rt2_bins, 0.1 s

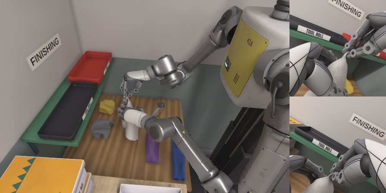R 551 -3 371, 37 19 -91, 92 6 39, 0, tips 17 43 135, 25 54 136, 7 52 136, -11 52 131. L 522 10 313, 15 -87 -47, -99 -9 -14, 49, tips 13 -18 134, 25 -84 135, 7 -83 135, -11 -84 131. Base. Camera 437 574 885, 3 -75 -66, -100 -8 4

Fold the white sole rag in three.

0 128 128 128 128 128 128 254 128 128 128 128 128 128 128 128 128 128 128 128 126 129 123 128 128 128 135 128 128 128 128 128 128 128 128 128 128 128 128 128 128 128
